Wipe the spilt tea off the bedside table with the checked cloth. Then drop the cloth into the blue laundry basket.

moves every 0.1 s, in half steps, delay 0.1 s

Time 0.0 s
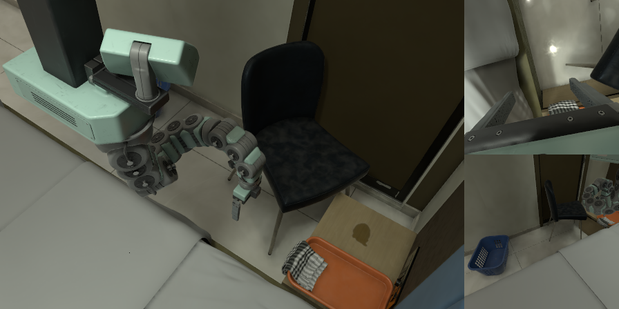C552 R530829441500600500556500583110e486762473

hold
B500504500
B500515500
B500529500
B500542500
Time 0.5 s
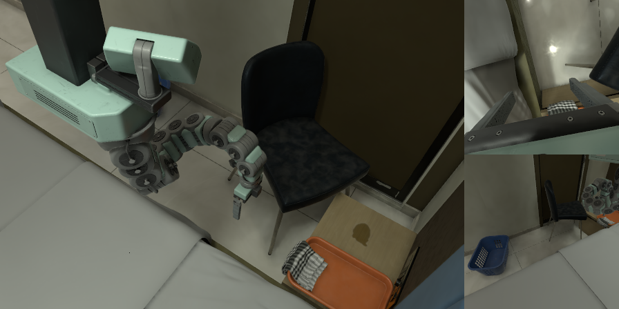C552 R533829445500600500556500583110e490762478

B500552500
B500558500
B500560500
B499558500
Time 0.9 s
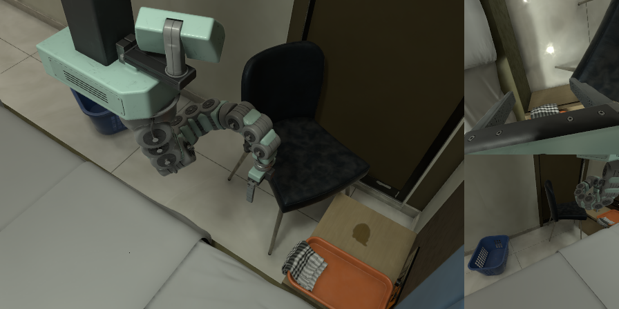C552 R547829466500600500556500583110e503762498

B499552500
B500542500
B500529500
B500514500
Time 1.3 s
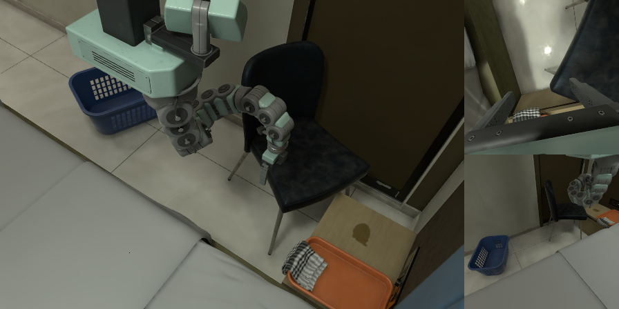C552 R558828483500600500556500583110e514762514

hold
hold
hold
hold
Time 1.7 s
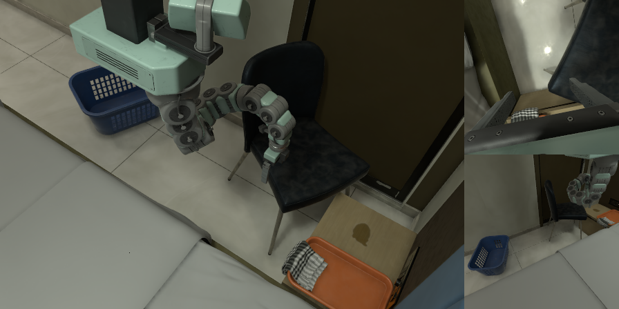C552 R558829482500600500556500583110e514762514

hold
hold
R506504489
R515508474500500500497
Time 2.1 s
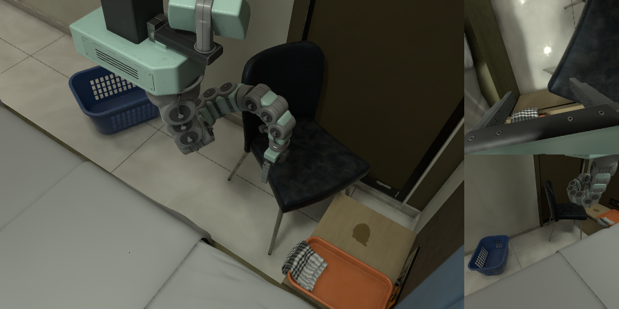C552 R558829481500600500556500583110e515762514

R527514452
R537518433500500498494
R545522419
R550526412500500498497
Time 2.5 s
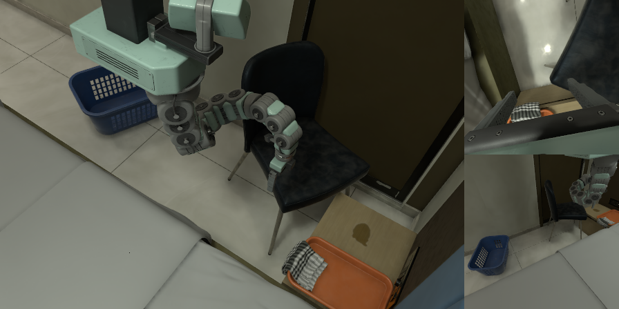C552 R565833469501600500556500583104e524766505

R551526408
R553526408500500498496
R553526408
R553524408499500496497
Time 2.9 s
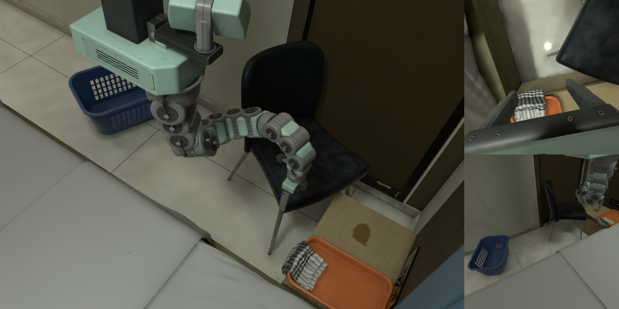C552 R576838450500600499556500583097e537772488

R553524408
R553524408499500496500
R553526408
R553524410499500496495
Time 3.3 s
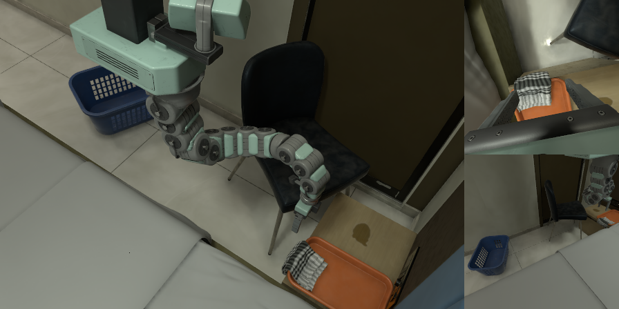C552 R588845428501600499556500583090e546777468

R550522416
R544520426
R534514444
R523508463499500496500
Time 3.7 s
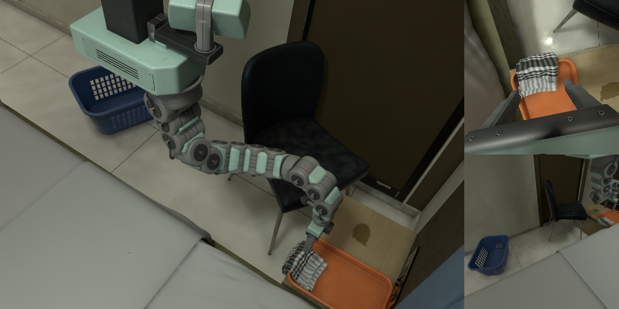C552 R595848415502600499556500583089e551778450

R513504485
hold
hold
hold
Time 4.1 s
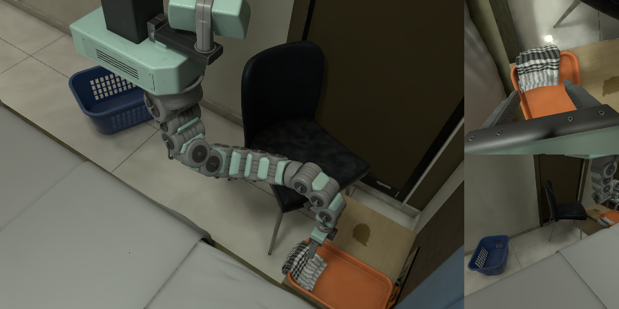C552 R596849413503600498556500583089e551779448

hold
R500504500
R500518500e500514500
R500534500e498530500
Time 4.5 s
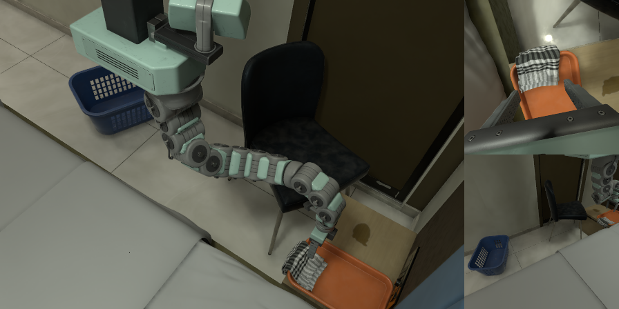C552 R597851413503600498556500583089e551780448

R498544500e500544502
R500544500e500546500
R500534500
R500516500
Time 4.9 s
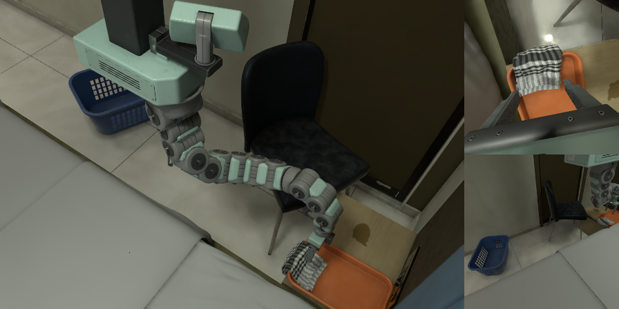C552 R596859413503600498556500583089e551788448

R502504500
hold
hold
hold
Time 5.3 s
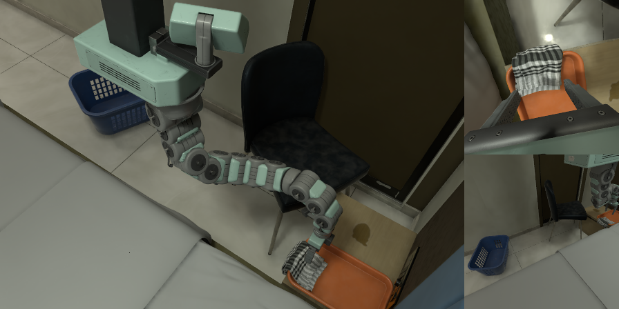C552 R596860413503600498556500583089e551788448

R499516496
R500534492500500502500
R499558486501500504500
R500576482
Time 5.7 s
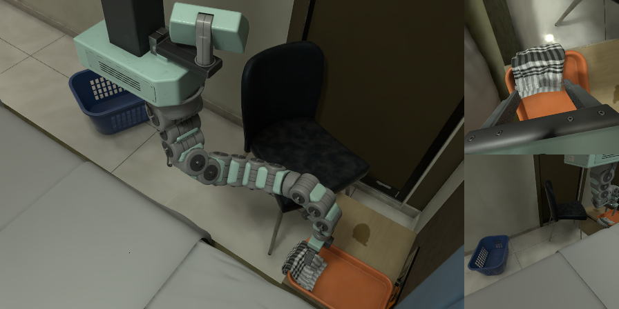C552 R597868411501600498556501583089e551791444

R500590482502500502500
R501592484502502502500
R500576492
R501558496
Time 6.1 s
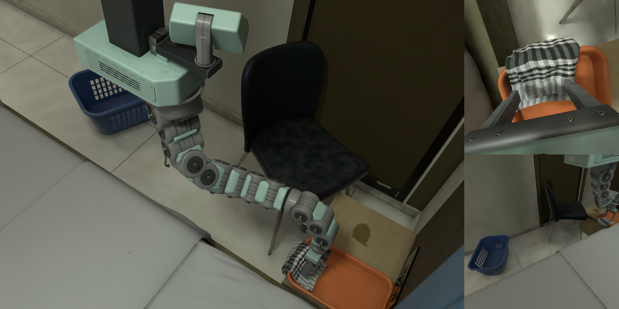C552 R596884408499600499557501582089e550799433

R501540504
R500528502
R502514498
R502506498500500498497
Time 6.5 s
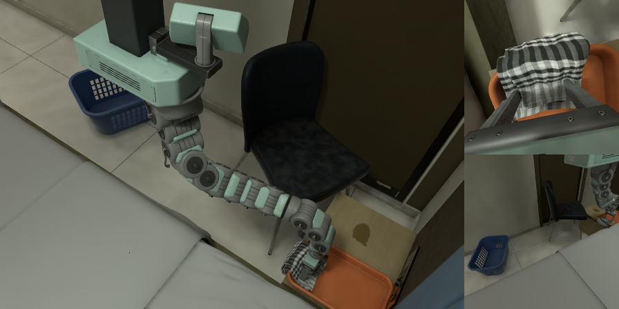C552 R596891409500600500557500582089e549801431

R500500500500500498509
hold
hold
hold
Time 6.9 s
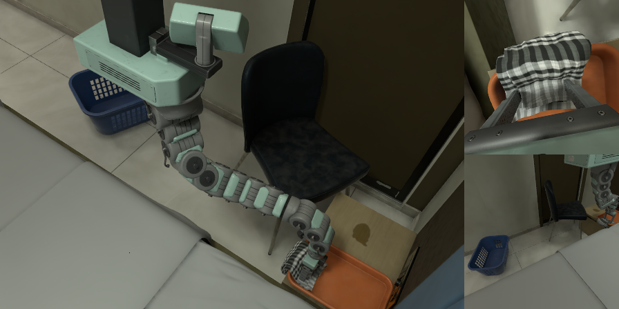C552 R596891409500600500557500582088e548802432

hold
hold
R500504500
R500508500
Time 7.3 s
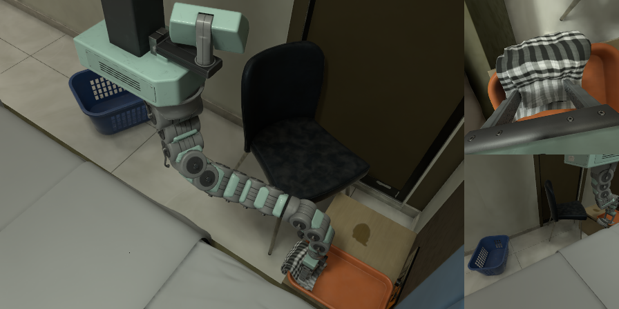C552 R596891409500600500557500582088e548802432

hold
R500504500
hold
hold
